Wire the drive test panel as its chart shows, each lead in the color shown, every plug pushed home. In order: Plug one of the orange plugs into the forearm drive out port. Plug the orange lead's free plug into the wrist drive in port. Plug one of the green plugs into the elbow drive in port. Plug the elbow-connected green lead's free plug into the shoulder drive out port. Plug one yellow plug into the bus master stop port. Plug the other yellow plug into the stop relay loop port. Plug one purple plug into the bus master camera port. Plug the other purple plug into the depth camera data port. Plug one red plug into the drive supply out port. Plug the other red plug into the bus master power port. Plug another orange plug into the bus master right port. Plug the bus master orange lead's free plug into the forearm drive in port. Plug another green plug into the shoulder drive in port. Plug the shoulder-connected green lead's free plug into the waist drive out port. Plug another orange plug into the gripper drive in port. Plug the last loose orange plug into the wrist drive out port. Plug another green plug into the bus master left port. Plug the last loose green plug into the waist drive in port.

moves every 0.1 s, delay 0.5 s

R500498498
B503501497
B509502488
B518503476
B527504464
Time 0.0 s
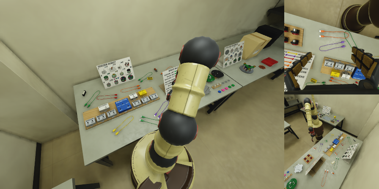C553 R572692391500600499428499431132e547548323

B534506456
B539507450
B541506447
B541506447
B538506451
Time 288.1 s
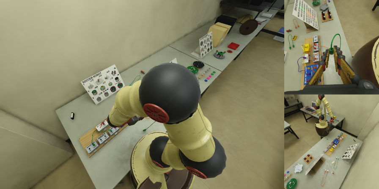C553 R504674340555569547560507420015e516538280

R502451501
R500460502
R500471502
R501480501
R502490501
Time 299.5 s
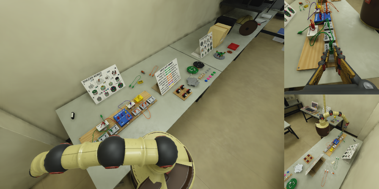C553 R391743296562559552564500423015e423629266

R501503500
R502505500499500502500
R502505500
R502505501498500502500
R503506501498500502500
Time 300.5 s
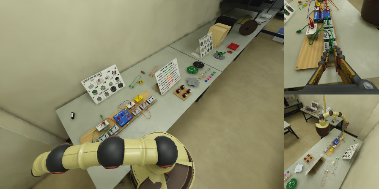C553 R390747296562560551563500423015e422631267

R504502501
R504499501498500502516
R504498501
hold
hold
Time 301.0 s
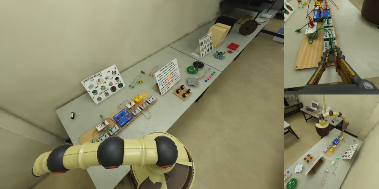C553 R389748296562560551563500423014e422633267

hold
hold
hold
R501498499
R500497499
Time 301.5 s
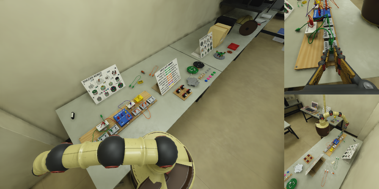C553 R391748296561561550563500423016e423629267

R495490495
R488480489
R482467485500502503500
R481458486500504505500
R485447496500508509500
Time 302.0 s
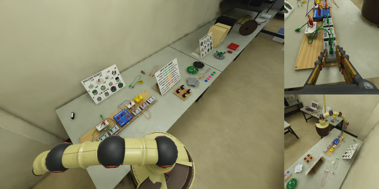C553 R391747296561562550563500423031e423629267

R492444507500512513500
R495449523500514516500
R494460535500515517500
R490474544500516518500
R486484547501516519500
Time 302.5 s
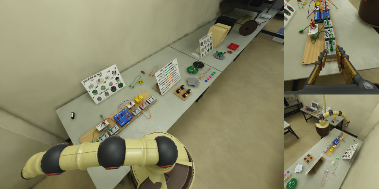C553 R383733290559565548560503420031e425618266

R485492547501516519500
R484495546500516519500
R488496546500516519500
R493497546500516520500
R501498546501516520500
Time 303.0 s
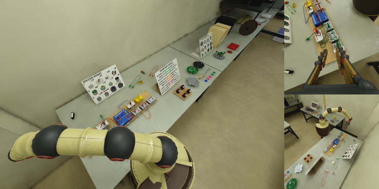C553 R377713308546583532531520407031e431594280

R508497545501517520500
R516497542500517521500
R523497540500516521500
R530498537501516520500
R534498534501516519500
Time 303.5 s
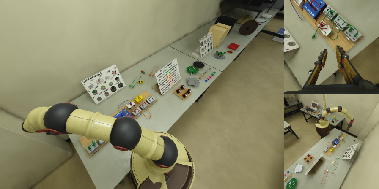C553 R371713330525594523498524403031e440586296

R537501531500516519500
R538504531500516519500
R538512532501516519500
R534520532501515518500
R526534529500515517500
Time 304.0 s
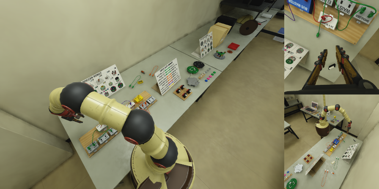C553 R380713351497598520461517410031e457572306

R516544524500514517500
R510550517500512515500
R506547512501510512500
R504540508501507508500
R503534504501504505500
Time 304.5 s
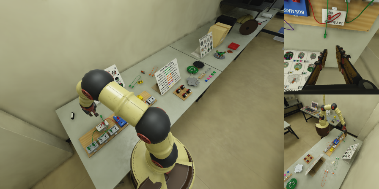C553 R397719368470592525434499425031e469572316

R501524502
R501516499
R501506499
R501501499
hold
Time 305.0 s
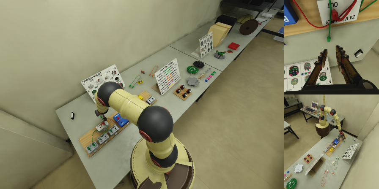C553 R401743375456584532423483439031e471595320

hold
R500498500498500499500
R500498500495500496500
R499499501493501495500
R499499501492501494500
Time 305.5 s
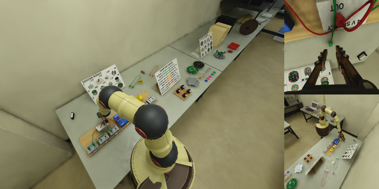C553 R401750375456583533423483439031e471599321

R500499500492501494500
R500498500494500495500
R501499499495500496500
R502498499495501497500
R501498500495501497500
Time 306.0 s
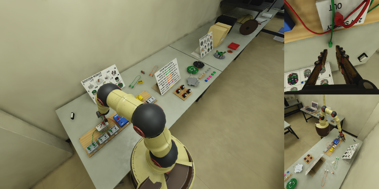C553 R400750376460588527421482441031e465595327

R501499500496500497500
R501500499497500498500
hold
R501497499499500500500
hold
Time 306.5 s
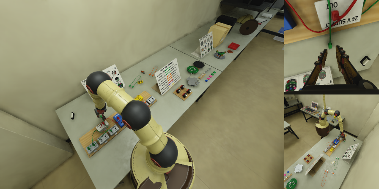C553 R400749376468593517419483444031e454588337

hold
R503500498
hold
hold
Re501506498
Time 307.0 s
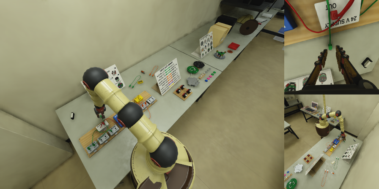C553 R400749376471595514419483444031e453587338

Re502505498
R501498499499500500500
R500498499497500498500
R503500498496500497500
R504501497495501496500
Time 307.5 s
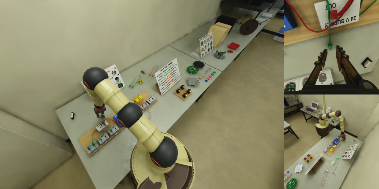C553 R400750376471595514419483444031e453588338

R504500498495501496500
R505500500497501497500
R504502500
R503504499
R502505499
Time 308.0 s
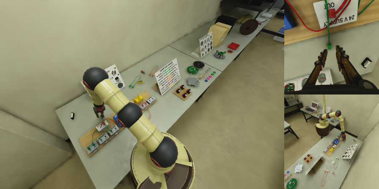C553 R399749376473596510418483445031e453588339

R502505500
R502505500
R502504499
R502504499500500500500
R502504499
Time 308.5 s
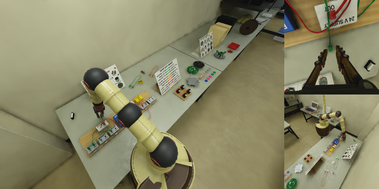C553 R400751375477597507417484447031e452590340

R502505499
R502504500
R502504500
R502504500
R502505499
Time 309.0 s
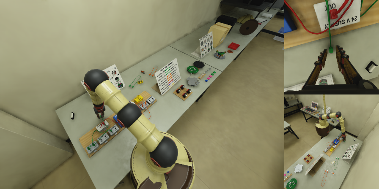C553 R400754375477597506417484447031e451593340

R501504499
R501503500
R501502500
R502502500
R502501500
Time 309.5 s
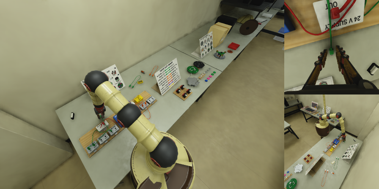C553 R400757376477597506417484447031e451595341

hold
hold
R502499499500500500469
hold
hold
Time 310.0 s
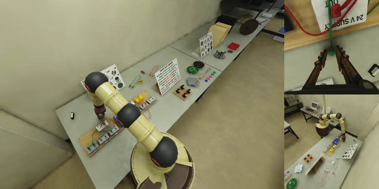C553 R399760376477597506417484447031e450597341

hold
hold
hold
hold
hold
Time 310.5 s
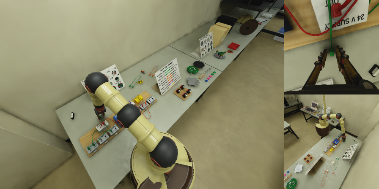C553 R399760376477597506417484447028e450598341

hold
hold
hold
R502497499
R502494499
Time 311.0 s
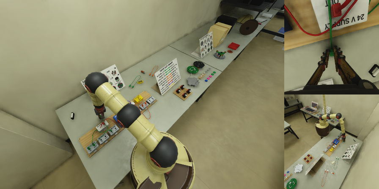C553 R399760376477597506417484447015e450598341

R502493499
R503493499
R503493500
R502492500
R502492499
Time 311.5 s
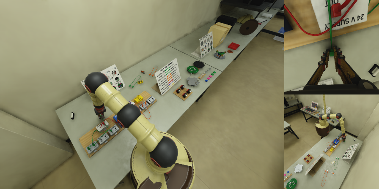C553 R399759376477597507417484447015e450597341

R502492499
R502493499
R502493500
R502493499
R502492500
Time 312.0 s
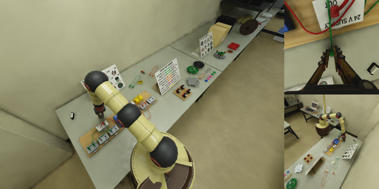C553 R399756376477597507417484447015e451594341

R502492499
R502492499
R502493499
R502493500
hold
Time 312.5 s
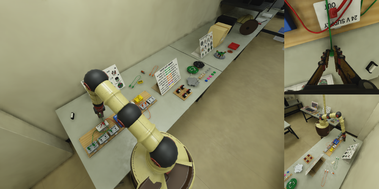C553 R399753376477597507417484447015e452592340

hold
hold
hold
R502498499
hold
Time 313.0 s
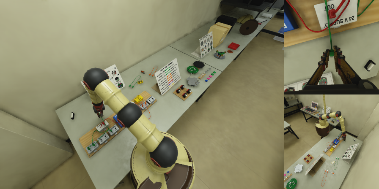C553 R399750376477597506417484447015e453589339

R503497499
hold
R502498499
hold
hold
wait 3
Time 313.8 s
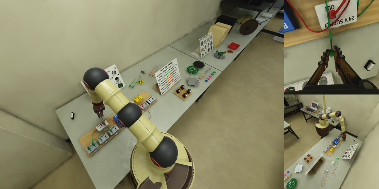C553 R400750376477597506417484447015e453589339

hold
R502487499501498501500
R502474498503496502500
R503463496508492503500
R504462493512488503500
R504466492514487501500
R506472492514488500500
R507475491514488499500
R509474489517486497500
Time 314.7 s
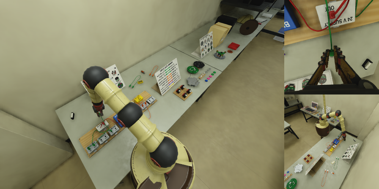C553 R400743375475597509419485443015e456581336

R511473484520484495500
R511475480520484491500
R511479477520486487500
R512485476519487483500
R512489474517488480500
